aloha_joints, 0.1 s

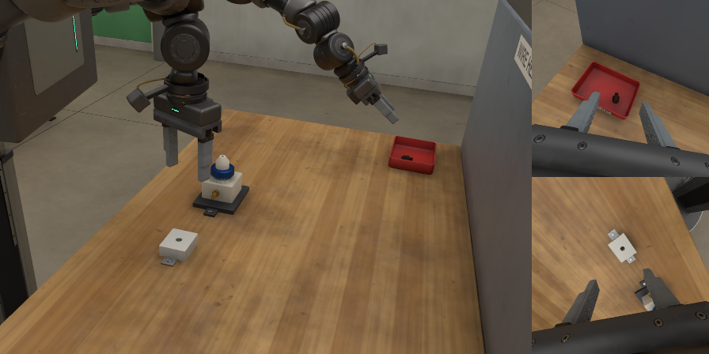R joints 118 26 -110 128 -69 16 134, 420 -170 170, 0 0 -100, -84 54 0, 66. L joints 99 25 -121 67 -34 -17 -45, 819 281 133, 75 2 -66, 3 -100 0, 60. Torso joints 760. Base. Camera 603 -946 575, -6 88 -47, 99 10 6
[1.729, 0.442, -2.106, 1.170, -0.595, -0.305, -0.790, 0.54, 2.063, 0.447, -1.912, 2.227, -1.207, 0.279, 2.331, 0.60, 0.760, 0.000, 0.000, 0.000]

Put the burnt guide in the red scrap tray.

done
